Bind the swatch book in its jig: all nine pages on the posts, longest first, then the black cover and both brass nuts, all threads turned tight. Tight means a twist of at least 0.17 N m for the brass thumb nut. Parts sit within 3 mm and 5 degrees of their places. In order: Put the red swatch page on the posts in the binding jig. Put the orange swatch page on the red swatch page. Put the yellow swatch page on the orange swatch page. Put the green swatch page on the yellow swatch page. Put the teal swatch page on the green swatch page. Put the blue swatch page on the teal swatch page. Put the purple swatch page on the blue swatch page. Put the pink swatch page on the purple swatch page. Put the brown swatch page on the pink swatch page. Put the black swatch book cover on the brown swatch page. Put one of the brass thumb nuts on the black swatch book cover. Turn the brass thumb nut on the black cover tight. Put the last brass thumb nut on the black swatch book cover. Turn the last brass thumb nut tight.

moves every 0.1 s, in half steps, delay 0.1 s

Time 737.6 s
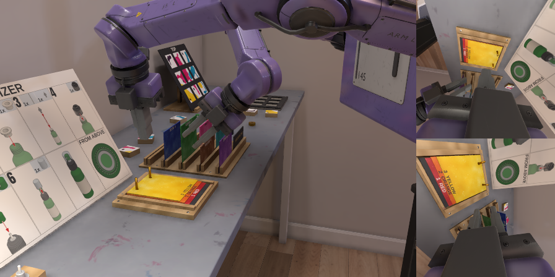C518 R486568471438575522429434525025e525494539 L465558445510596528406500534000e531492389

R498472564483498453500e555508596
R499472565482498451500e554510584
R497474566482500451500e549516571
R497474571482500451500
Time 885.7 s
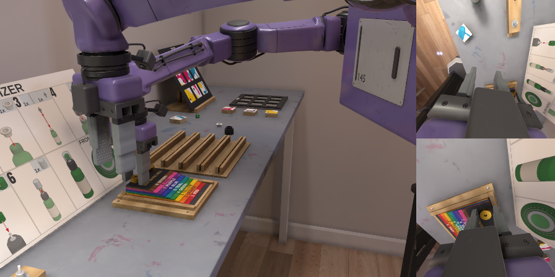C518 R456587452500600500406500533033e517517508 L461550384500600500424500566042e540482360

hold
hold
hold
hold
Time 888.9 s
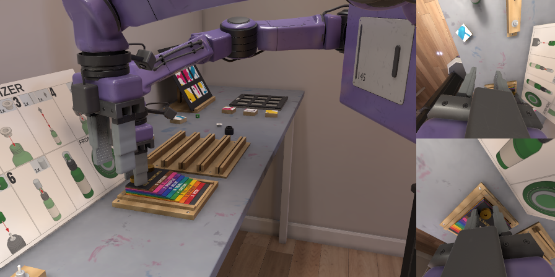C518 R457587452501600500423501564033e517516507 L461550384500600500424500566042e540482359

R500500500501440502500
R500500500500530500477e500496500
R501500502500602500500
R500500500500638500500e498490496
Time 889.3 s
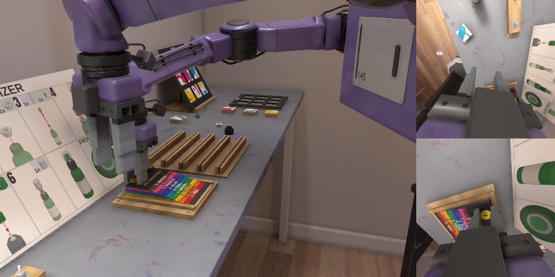C518 R456587452500600500418500557023e517516508 L461550384500600500424500566042e540482359

R500500500500648500500
R500500500500652500500
R500500500499652498500e500482494
R500500500499652498500
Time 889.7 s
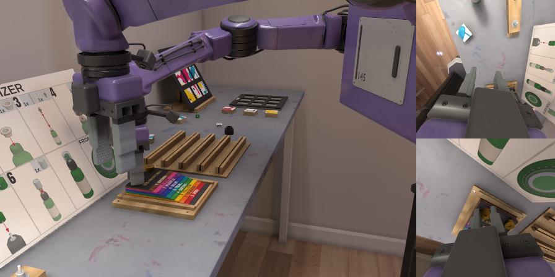C518 R456587452500600500485500599023e517513507 L461550384500600500424500566042e540482359

R500500500499652498500
R500500500500652500500e500484494
R500500500500652500500
R500500500500652500500
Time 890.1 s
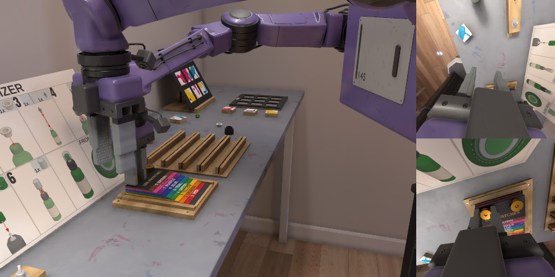C518 R456587452500600500562500578023e517510506 L461550384500600500424500566042e540482359

R500500500500654500500
R500500500500646500500e502478490
R500500500500608500500
hold
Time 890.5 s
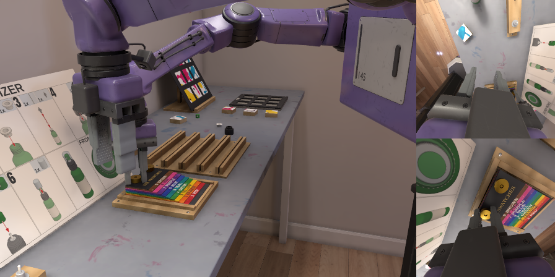C518 R456587452500600499599500511023e517506504 L461550384500600500424500566042e540482359

hold
hold
hold
hold
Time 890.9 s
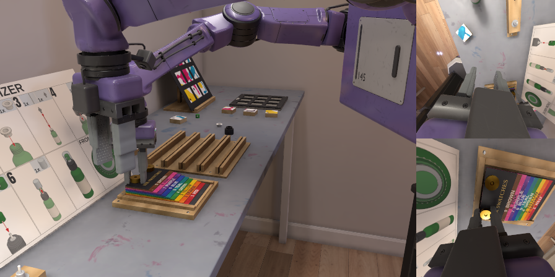C518 R456587452500600500600500501023e517506504 L461550384500600500424500566042e540482360

R500500500500454500511
R500500500500408500500e499516509
R501500502500368500500
R501500502500354500500
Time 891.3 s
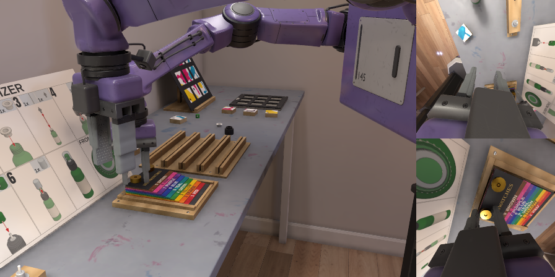C518 R456587451500600499593500537034e517508505 L461550384500600500424500566042e540482359

R501500502500350500500e498524510
R500500500500348500500
R500500500500348500500
R500500500500348500500e499524509 Le500500500
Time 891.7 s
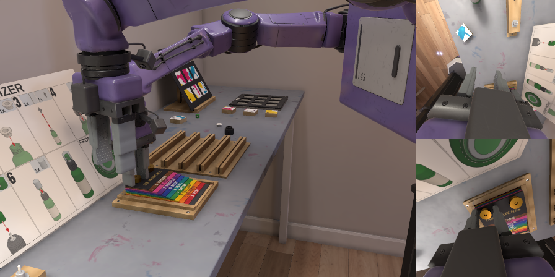C518 R456587452501600500536500593034e517511506 L461550384500600500424500566042e540482360

R500500500500348500500
R500500500500348500500
R500498500498348501500e501520508
R500500500498348501500
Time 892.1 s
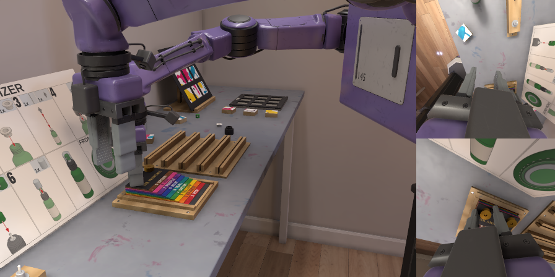C518 R456587452501600500456500590034e517514507 L461550384500600500424500566042e540482360

R500500500499348503500e499522507
R500500500501362502486
R500500500501440502500
R500500500500530500487e500498500
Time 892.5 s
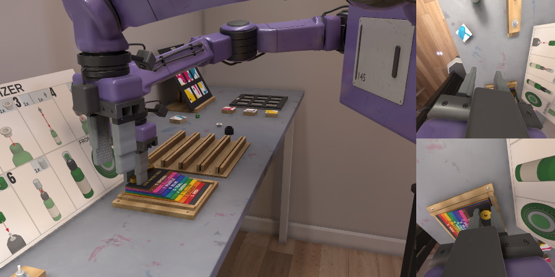C518 R456587452500600500407501538024e517517508 L461550384500600500424500566042e540482360

R500500500500604500500
R500500500500638500500
R500500500500648500500e498482494
R500500500502650499500
